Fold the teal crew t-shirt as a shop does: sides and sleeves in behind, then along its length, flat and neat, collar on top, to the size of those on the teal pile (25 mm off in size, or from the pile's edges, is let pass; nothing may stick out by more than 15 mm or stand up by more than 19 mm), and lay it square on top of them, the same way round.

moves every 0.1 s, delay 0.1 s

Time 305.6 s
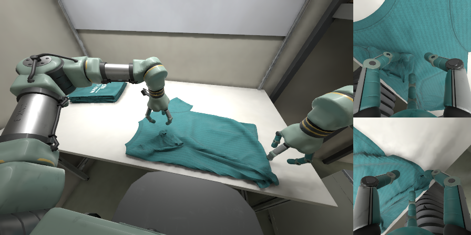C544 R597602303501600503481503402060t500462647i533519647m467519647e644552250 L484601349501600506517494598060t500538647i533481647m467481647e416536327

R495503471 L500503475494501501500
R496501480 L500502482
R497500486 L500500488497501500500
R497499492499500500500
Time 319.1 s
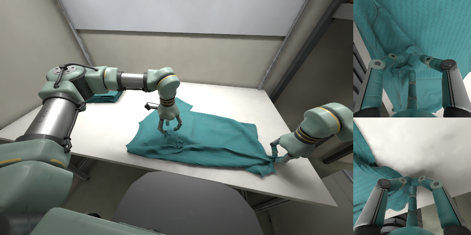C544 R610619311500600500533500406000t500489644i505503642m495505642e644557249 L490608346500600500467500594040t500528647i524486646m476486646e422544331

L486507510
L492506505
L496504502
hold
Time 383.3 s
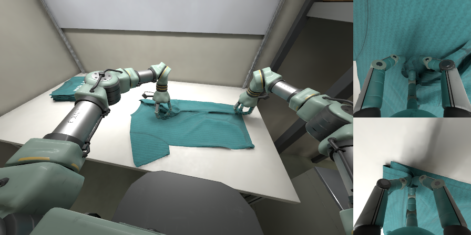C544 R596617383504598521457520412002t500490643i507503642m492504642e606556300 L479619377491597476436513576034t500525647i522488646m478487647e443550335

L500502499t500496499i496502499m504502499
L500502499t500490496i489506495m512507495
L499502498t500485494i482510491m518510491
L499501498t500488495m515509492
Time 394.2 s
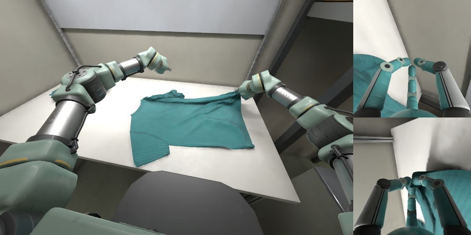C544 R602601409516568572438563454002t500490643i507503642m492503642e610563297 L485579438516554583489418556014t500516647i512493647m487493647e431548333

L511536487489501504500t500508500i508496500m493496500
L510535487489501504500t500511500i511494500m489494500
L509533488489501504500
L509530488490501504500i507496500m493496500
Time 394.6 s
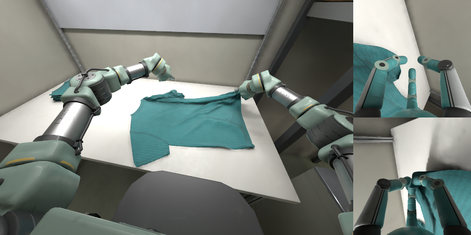C544 R602601409516568572438563454002t500490643i507503642m492503642e610563297 L488590434514563576492424565035t500526647i521488647m479488646e435551334

L506523491492501503500
L505516493495501502500
L502508495
hold
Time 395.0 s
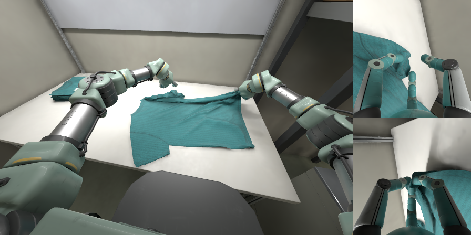C544 R602601409516568572438563454002t500490643i507503642m492503642e610563297 L490598432513570570496430571045t500530647i526485647m474485646e439553334

L500500498499500500500
L499499498
hold
hold
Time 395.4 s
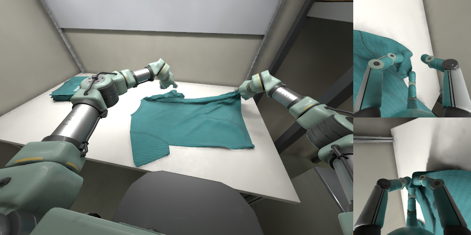C544 R602601409516568572438563454002t500490643i507503642m492503642e610563297 L490599431513571569496431572045t500530647i526485647m474485646e439553334

hold
hold
hold
L500497498
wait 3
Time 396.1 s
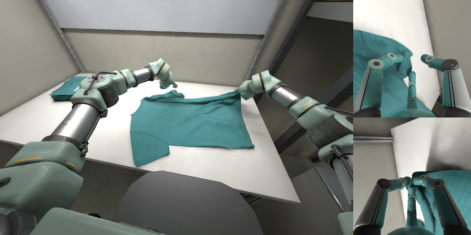C544 R602601409516568572438563454002t500490643i507503642m492503642e610563297 L490599431513571569496431572045t500530647i526485647m474485646e439553334

L499499498
L499500499501501500500
L500502500501501501500i499500500
L500503502501502501500
L500504503501502501500
L500505503501503501500
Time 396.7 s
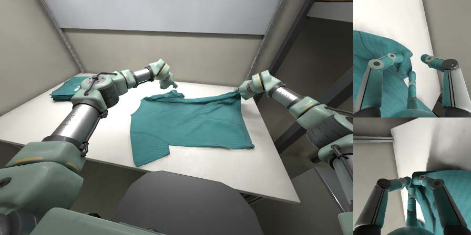C544 R602601409516568572438563454002t500490643i507503642m492503642e610563297 L490600432514570570498430571044t500530647i526485647m474485646e439554334

L500505502501503501500
L501504502501503501500
L501504502501503501500t500499500m501500500
L501504503501503501500
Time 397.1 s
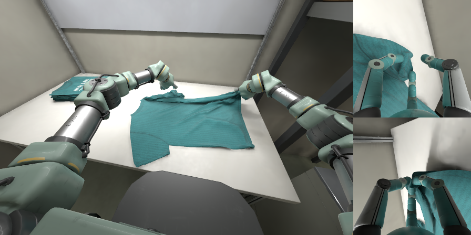C544 R602601409516568572438563454002t500490643i507503642m492503642e610563297 L490602434515570570501429571044t500530647i526485647m474485646e441556334

L500505502501503502500
L500505502501502502500
L500505502501503501500
L500504502501503501500
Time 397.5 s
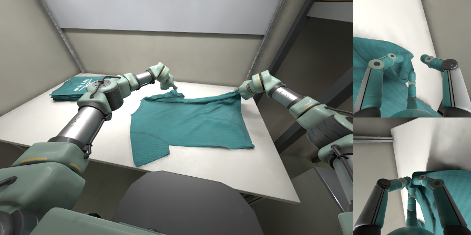C544 R602601409516568572438563454002t500490643i507503642m492503642e610563297 L491604435516570570505429570043t500529647i526485647m475485646e442557335

L500504502501503501500
L500504502501503501500t500499500i499501500m501501500
L500505502501503501500
L500505501502503502500
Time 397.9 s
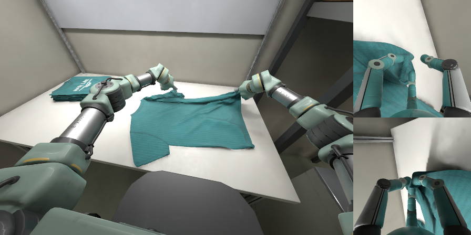C544 R602601409516568572438563454002t500490643i507503642m492503642e610563297 L491606437518569570507428569042t500529646i525485647m475485646e444559335

L500505501
L501505501502503502500
L500504501501503501500
L500505501501503501500
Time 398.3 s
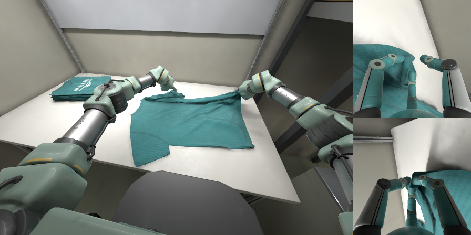C544 R602601409516568572438563454002t500490643i507503642m492503642e610563297 L491608438518568571511427568041t500528646i525486647m475486646e445561335

L500504501501503501500
L501505501501503501500
L500505500501503501500
L500505500501503502500
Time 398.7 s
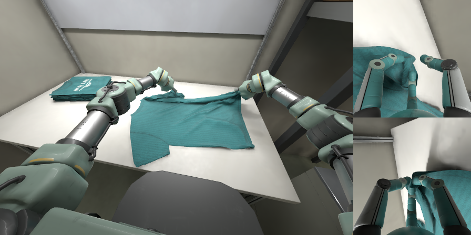C544 R602601409516568572438563454002t500490643i507503642m492503642e610563297 L492610439520568570514427567041t500528646i525486647m475486646e448562335

L500505500501503502500
L501505500501503502500
L501505500502503501500
L500505500502503501500
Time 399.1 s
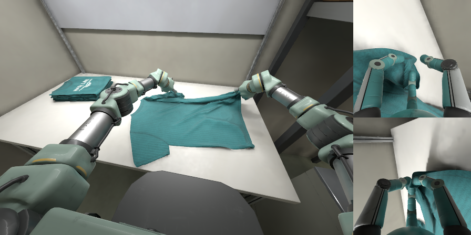C544 R602601409516568572438563454002t500490643i507503642m492503642e610563297 L492612440521568570518427565041t500528646i525486647m475486646e450564334

L500505499501503501500
L500505499501504502500
L501505499
L500504498501503501500
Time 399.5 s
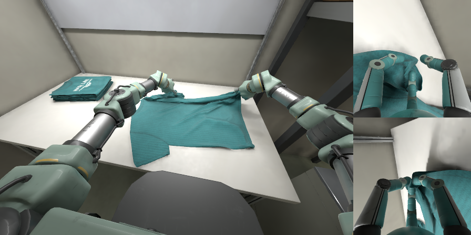C544 R602601409516568572438563454002t500490643i507503642m492503642e610563297 L492615441523567570522426563041t500528646i525486647m475486646e453566334

L500503498501502501500
L499502497501502501500
hold
hold
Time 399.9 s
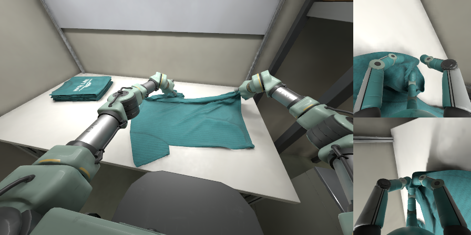C544 R602601409516568572438563454002t500490643i507503642m492503642e610563297 L493617442524567570525426562041t500528646i525486647m475486646e455567334

hold
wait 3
L499498495
L499500494
L499501494
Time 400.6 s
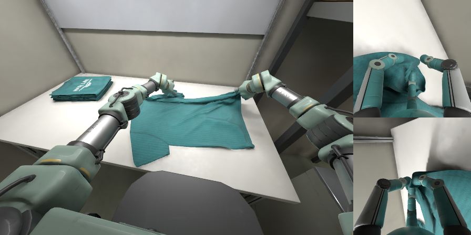C544 R602601409516568572438563454002t500490643i507503642m492503642e610563297 L493617442524567570525426562041t500528646i525486647m476486646e454567334

L498502494
L499501495
hold
L500499495t500498499i497502499m502501499
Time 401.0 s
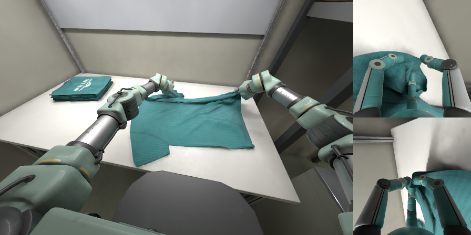C544 R602601409516568572438563454002t500490643i507503642m492503642e610563297 L492618441524567570525426562041t500528646i525486647m476486646e454568334

L499499495t500492497i489506496m510506496
L499500495t500497499i496502499m503502499
Lt500492498i490506496m511506496
Lt500503502i502499502m498498502
